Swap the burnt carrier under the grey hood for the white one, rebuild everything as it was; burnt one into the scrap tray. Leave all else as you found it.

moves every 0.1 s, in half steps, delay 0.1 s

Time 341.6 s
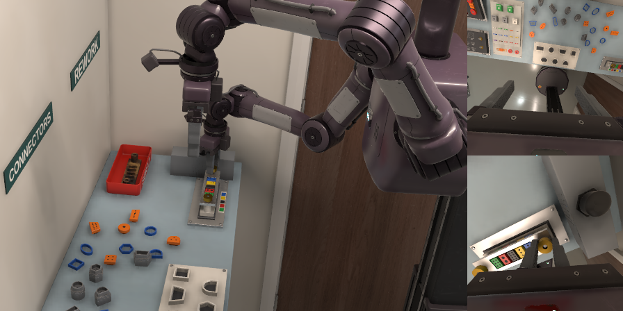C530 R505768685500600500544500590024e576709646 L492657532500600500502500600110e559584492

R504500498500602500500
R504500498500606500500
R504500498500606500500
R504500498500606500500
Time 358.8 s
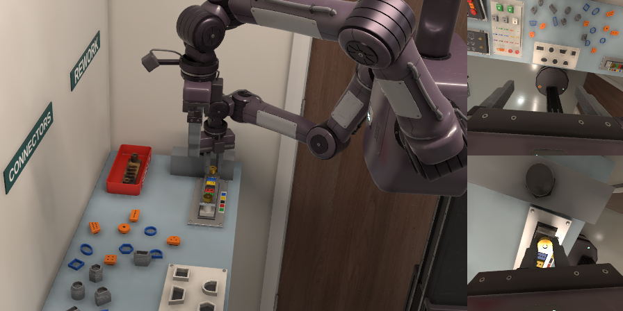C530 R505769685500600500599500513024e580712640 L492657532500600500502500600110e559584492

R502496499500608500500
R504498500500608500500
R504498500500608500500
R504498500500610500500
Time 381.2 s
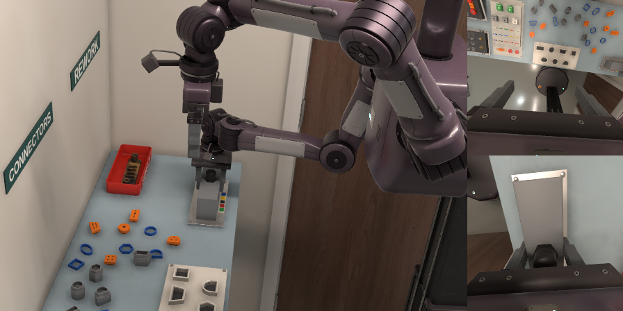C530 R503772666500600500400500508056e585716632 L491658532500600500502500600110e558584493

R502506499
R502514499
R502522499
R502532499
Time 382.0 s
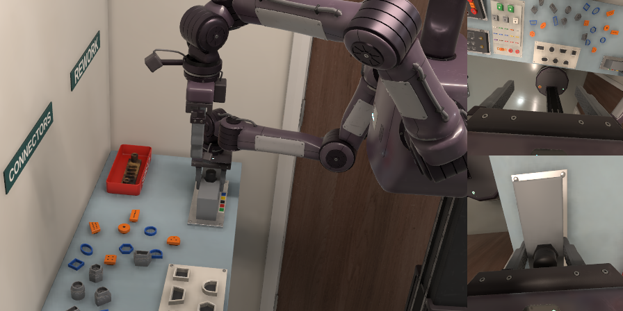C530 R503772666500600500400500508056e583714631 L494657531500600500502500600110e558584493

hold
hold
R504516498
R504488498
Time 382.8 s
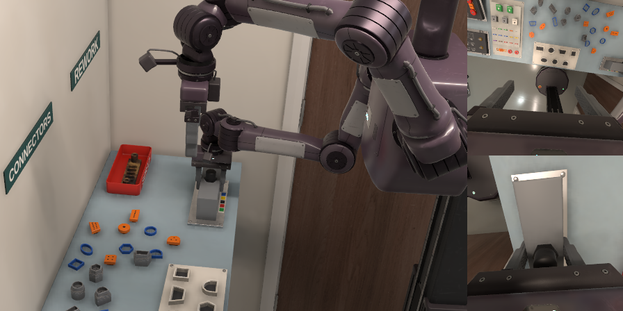C530 R503772666500600500400500508056e585716632 L492657533500600500502500600110e558584493

R502522499
R502532499
R502540499
R502548499
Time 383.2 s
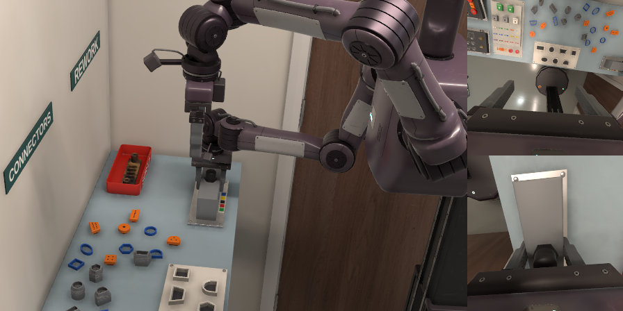C530 R503772666500600500400500508056e584715631 L493657531500600500502500600110e558584493

R502550499
hold
hold
hold
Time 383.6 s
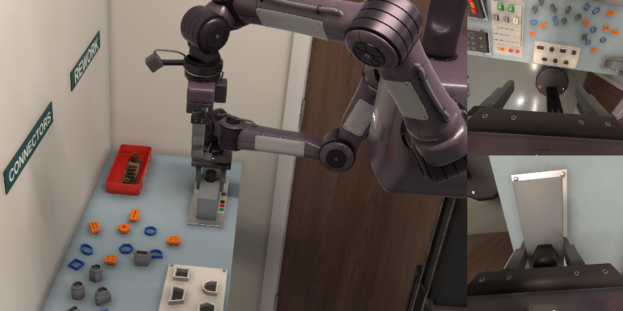C530 R503772666500600500400500508056e583714632 L494657531500600500502500600110e558584493

R501516502
R499488503
hold
R498496501
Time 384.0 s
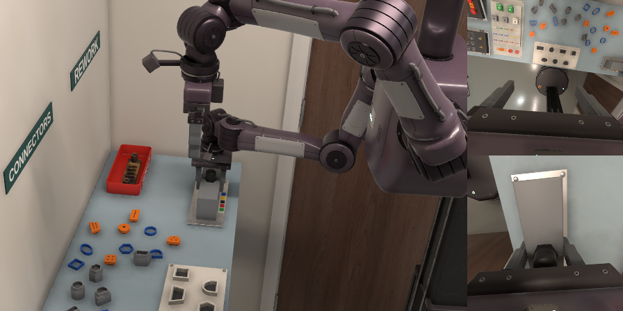C530 R503772666500600500400500508056e585716632 L492658532500600500502500600110e558584493

R498506501
R498514501
R498522501
R498532501
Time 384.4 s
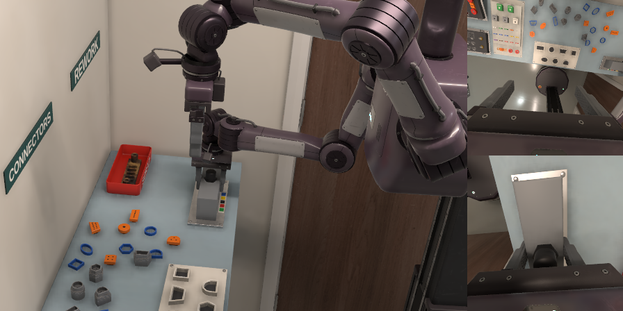C530 R503772666500600500400500508056e584715632 L493657532500600500502500600110e559584493

R498540501
R499548503
R499550503
hold
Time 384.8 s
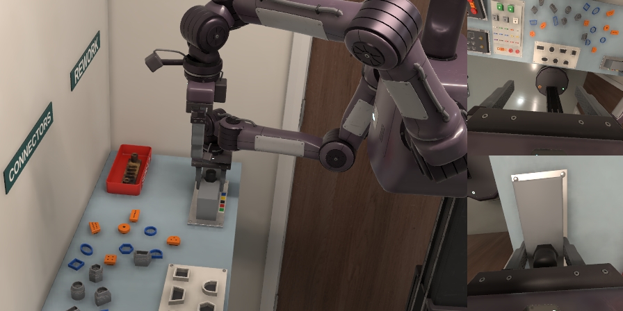C530 R503772666500600500400500508056e582714632 L494657531500600500502500600110e558584493

hold
hold
R499516503
R499488503
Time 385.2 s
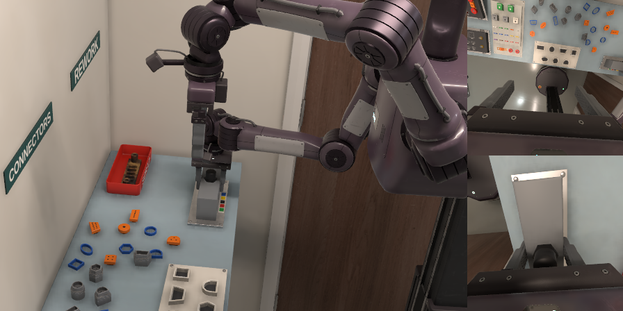C530 R503772666500600500400500508056e583715632 L494657531500600500502500600110e558584493

hold
R498496501
R498506501
R496514502
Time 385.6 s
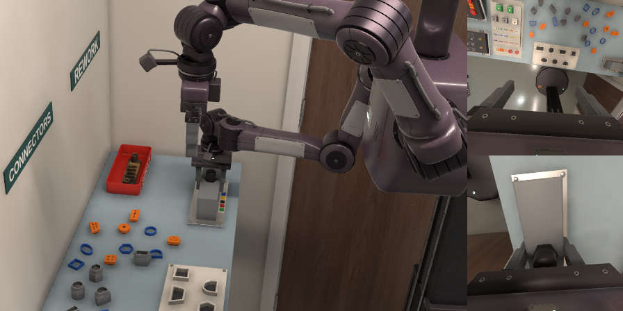C530 R503772666500600500400500508056e584715632 L492657532500600500502500600110e559584493

R496522502
R498532501
R499540503
R499548503
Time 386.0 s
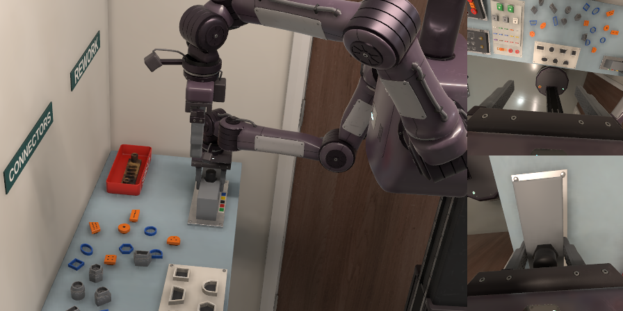C530 R503772666500600500400500508056e583714632 L493657531500600500502500600110e558584493

R499550503
hold
hold
hold
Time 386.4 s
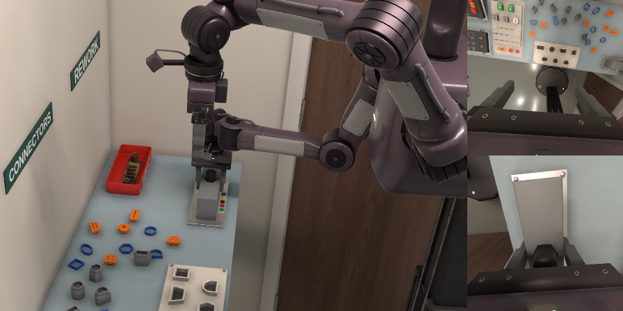C530 R503772666500600500400500508056e582714632 L494657531500600500502500600110e558584493

R499516503
R499488503
R498480501
hold
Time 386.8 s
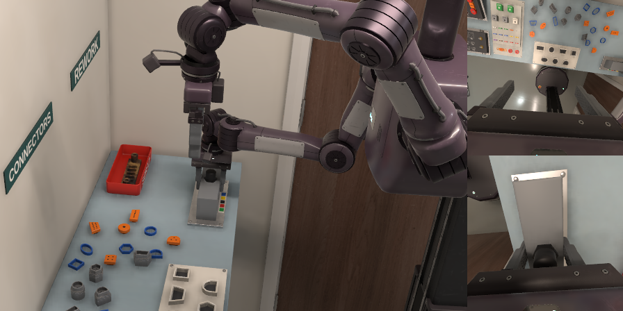C530 R503772666500600500400500508056e584715632 L492658532500600500502500600110e558584493

hold
hold
R500488500
R499496498500500500515
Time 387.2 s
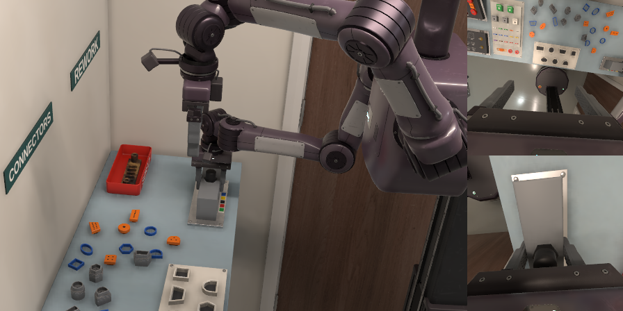C530 R503772666500600500400500508056e585715632 L492657532500600500502500600110e559584492

R501498497
hold
hold
hold
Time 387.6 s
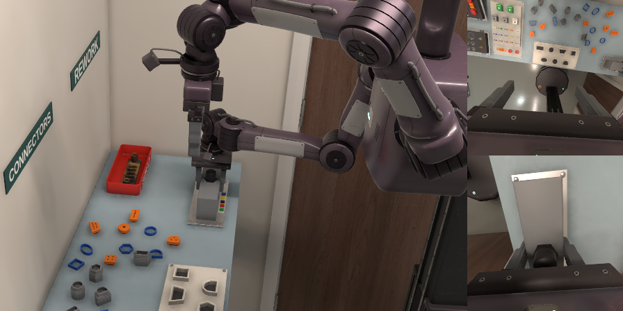C530 R503772666500600500400500508065e585715632 L492657532500600500502500600110e559584493

hold
R504498498500500500539
R504482498
R502462499
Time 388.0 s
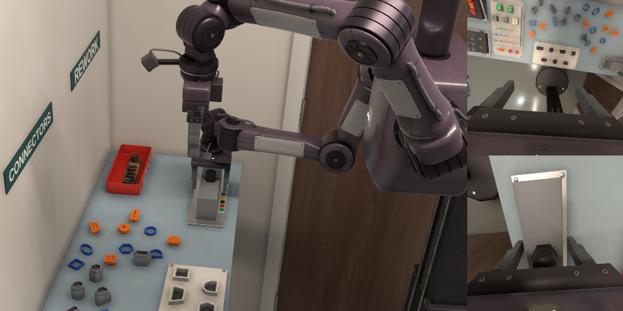C530 R503772666500600500400500508085e585715632 L492657532500600500502500600110e559584493

R503444501
R504434498
R502430499
R502432499
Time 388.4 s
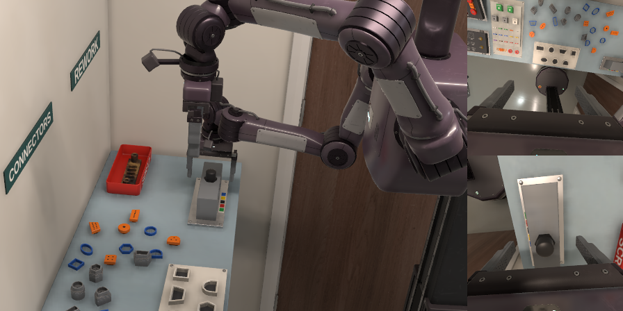C530 R503761666500600500400500508110e586715637 L492657532500600500502500600110e559584492

R502442499
R504456498
R504474498
hold
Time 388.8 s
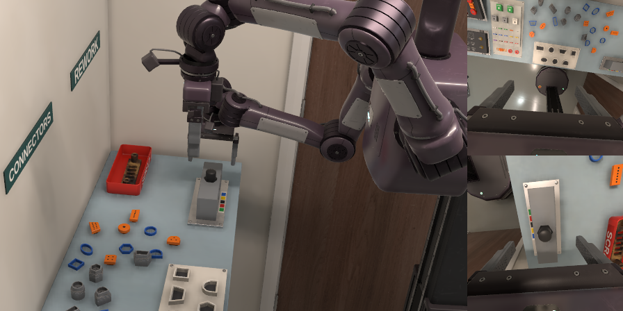C530 R503748666500600500400500508110e586714643 L492657532500600500502500600110e559584492

hold
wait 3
R500500500
hold
R502498499
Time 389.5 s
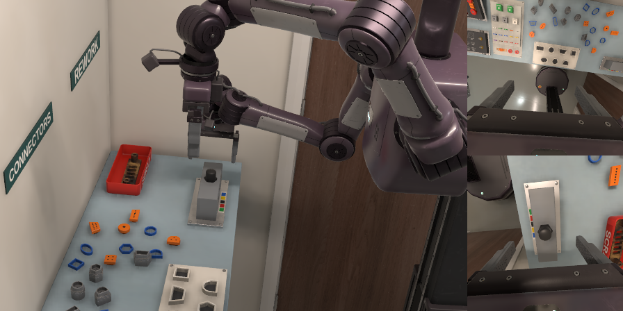C530 R503748666500600500400500508110e586713643 L492657532500600500502500600110e559584492

hold
hold
hold
hold
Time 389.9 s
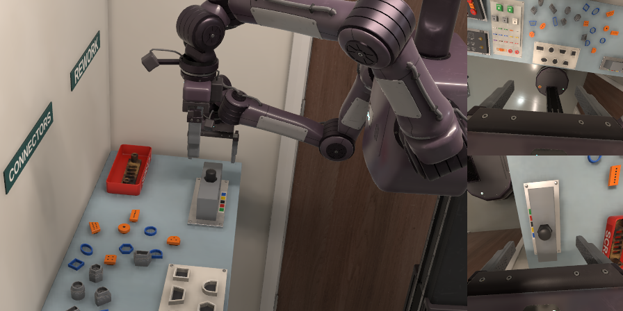C530 R503748666500600500400500508110e586713643 L492657532500600500502500600110e559584492

hold
hold
hold
hold
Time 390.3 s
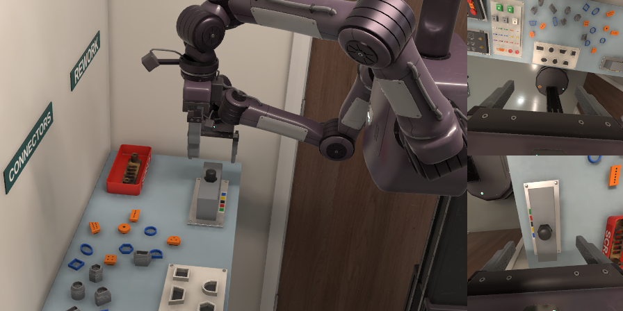C530 R503748666500600500400500508110e586713643 L492657532500600500502500600110e559584492

done
